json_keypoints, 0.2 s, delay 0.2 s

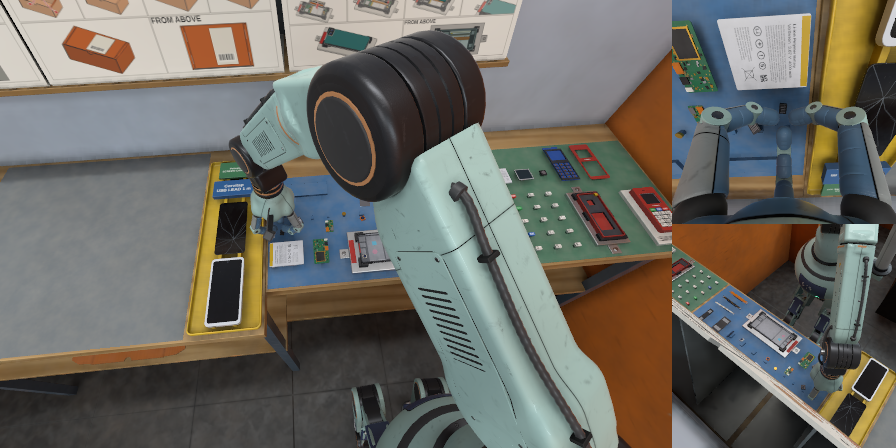R 445 294 848, -1 0 -100, 55 84 0, 13, tips 0 -15 133, 13 7 133, -13 8 133. Base. Camera 42 203 1488, 53 -6 -85, -10 -99 0
{"arm": {"points": [445.2, 294.0, 968.2, 435.4, 280.2, 848.2, 453.7, 308.2, 848.2], "thumb": [0.0, -14.7, 132.7], "index": [12.7, 7.4, 132.9], "middle": [-12.9, 7.5, 132.8]}, "base": [0.0, 0.0, 0.000]}

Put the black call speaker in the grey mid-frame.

{"arm": {"points": [446.4, 291.8, 952.3, 435.3, 278.9, 832.3, 455.9, 305.1, 832.2], "thumb": [0.0, -14.7, 132.6], "index": [12.8, 7.4, 132.8], "middle": [-13.0, 7.5, 132.8]}}
